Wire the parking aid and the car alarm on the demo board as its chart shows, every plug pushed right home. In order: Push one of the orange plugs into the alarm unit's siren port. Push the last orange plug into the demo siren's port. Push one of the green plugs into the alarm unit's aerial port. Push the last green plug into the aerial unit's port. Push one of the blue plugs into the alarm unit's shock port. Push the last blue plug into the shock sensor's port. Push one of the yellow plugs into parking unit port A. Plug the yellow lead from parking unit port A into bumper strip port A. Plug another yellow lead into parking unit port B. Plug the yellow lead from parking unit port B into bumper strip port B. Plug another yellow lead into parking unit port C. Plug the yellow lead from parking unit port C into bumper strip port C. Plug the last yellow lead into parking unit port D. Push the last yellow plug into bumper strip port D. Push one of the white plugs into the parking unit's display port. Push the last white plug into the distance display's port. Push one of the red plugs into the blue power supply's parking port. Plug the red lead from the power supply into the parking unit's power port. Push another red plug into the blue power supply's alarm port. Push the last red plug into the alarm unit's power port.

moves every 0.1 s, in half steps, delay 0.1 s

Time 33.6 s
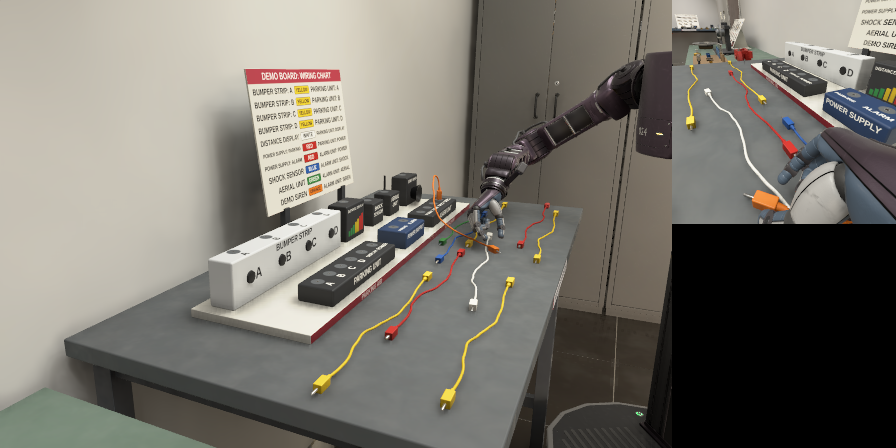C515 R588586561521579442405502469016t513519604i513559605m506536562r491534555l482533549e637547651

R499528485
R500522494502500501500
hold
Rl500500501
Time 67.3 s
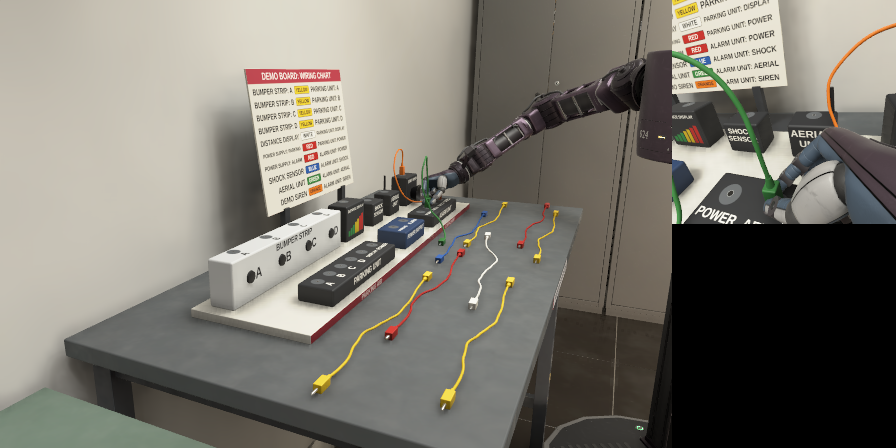C515 R560579618466564431410499544001t513530604i514548606m506537553r492537547l481535543e651523661

hold
hold
R499506497501500498500t501517493i503482492
R498498499500500500500t499500500i500499500
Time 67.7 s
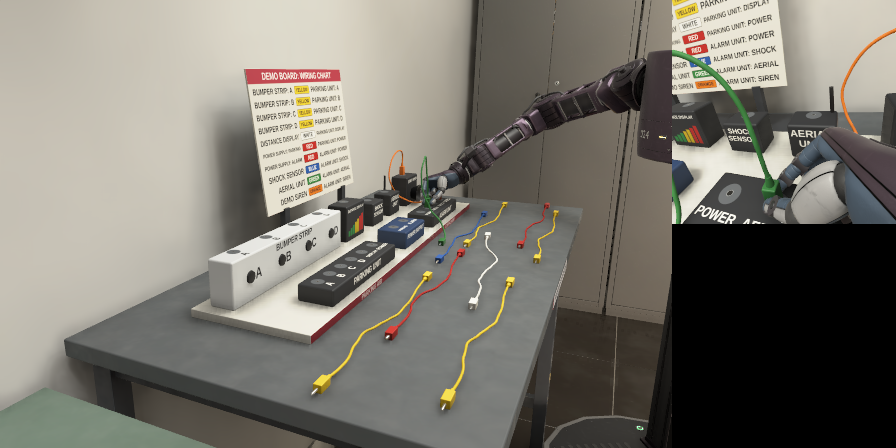C515 R560579618465564431410499544001t514530604i514548606m506537553r492537547l481535543e651523661

R497498501t500498500i500502500
R497498501t501497500i500504500
Rt501492499i500511499m500500502r500500501l500500501
R500496500t499491499m500498503r500498505l501498503
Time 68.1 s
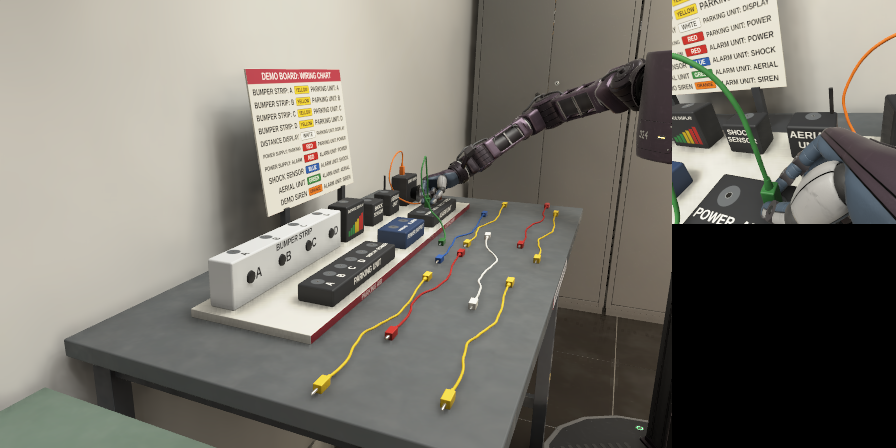C515 R559579619466564431410499544006t514525605i513550606m506537553r492537547l481535543e651523661

R506484508t499494500i499506500m500499505r500499503l500499503
R512464521t499499500m499500505r500498505l501499505
R515440526502498501500m499500505r500500503
R516426522503498499500m500500502l501499503
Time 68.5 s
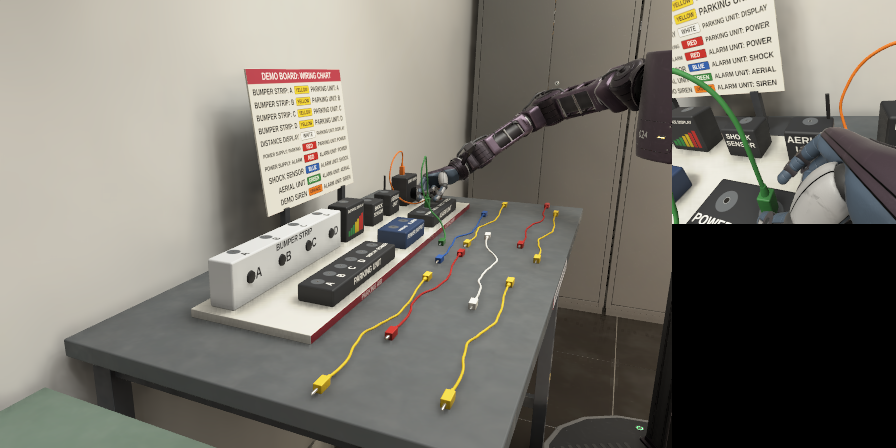C515 R560577620466564431410499544017t513518604i513560606m506536557r492535550l481534546e653519662

R516436482506496496500m500500502r500500502l500500501
R518462432508494494500l500500501
R514488399511492493500l500500501
R508506391511492493500m500501501r500499501e463534484
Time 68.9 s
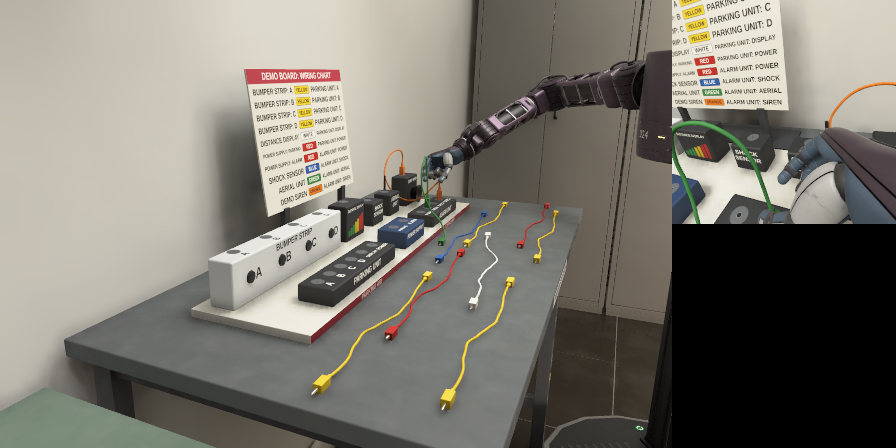C515 R563563618469567433409499541016t513519604i512560606m505536561r492534554l482533549e655511664

R504516390510490495500e452540478
R507522389510490495500e444542471
R506526392510492495500i501498499e440540466
R506536397509492492500i500499499
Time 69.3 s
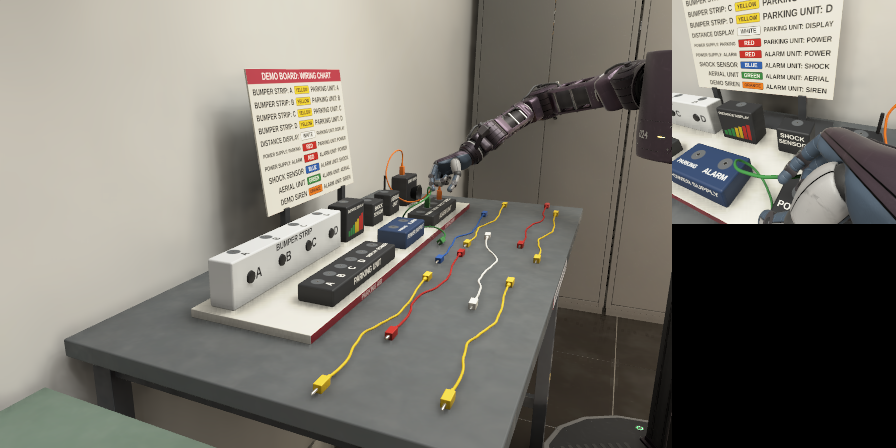C515 R565566596476573436407500536017t513519604i512560606m505537562r492534555l482533550e645518660

R505550422508492494500
R504562449508494494500
R504562476
R503552490503498499500
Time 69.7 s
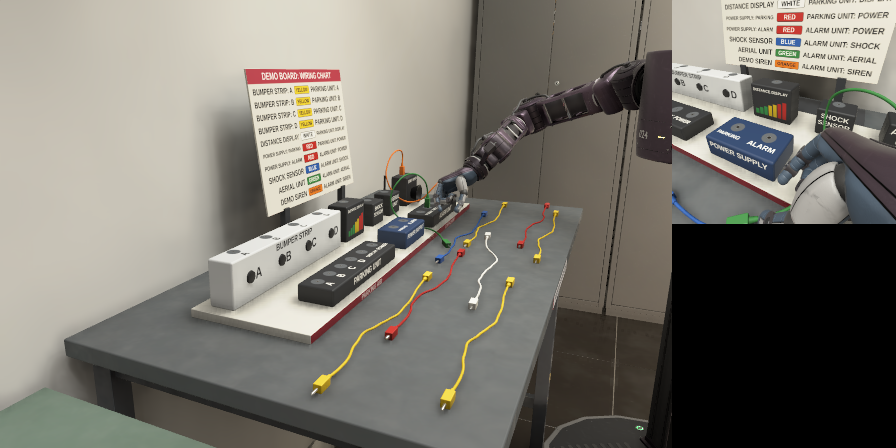C515 R566576580482578440405502531016t513519604i513559605m505537562r492534555l482533550e635527652

R501530498
R500512500
hold
hold
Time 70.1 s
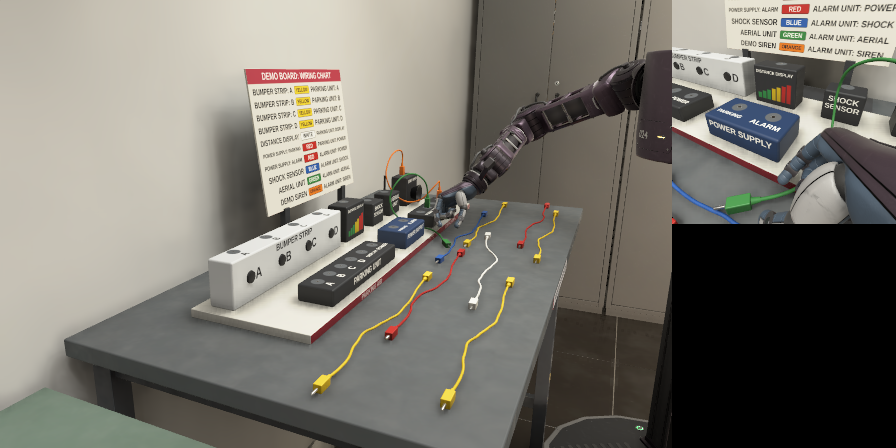C515 R566583579484579441405503530016t513519604i513559605m505537562r492534555l482533550e634531650

R511486504500492500500
R525474508500482500500
R535462514500474500500
R543458516500468500500
